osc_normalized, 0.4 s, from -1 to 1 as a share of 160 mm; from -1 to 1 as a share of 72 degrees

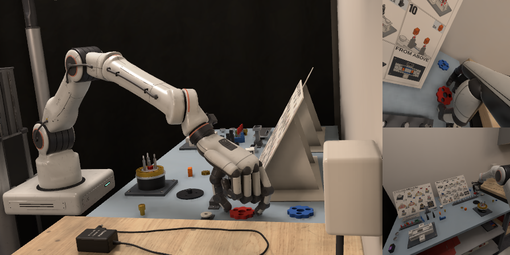R 768 -352 14, 1 0 -100, 95 -33 1, 39, tips 21 25 168, 22 108 169, 9 62 105, -14 57 94, -31 55 85. Base. Camera 940 -1378 424, -26 95 -19, 96 25 -9

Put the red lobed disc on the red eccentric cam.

[0.007, 0.002, -0.023, 0.005, -0.001, -0.001, 0.53, 0.012, 0.034, -0.066, 0.006, -0.029, -0.059, 0.000, 0.000, 0.000, 0.000, 0.000, 0.000, 0.000, 0.000, 0.000, 0.000, 0.000, 0.000]
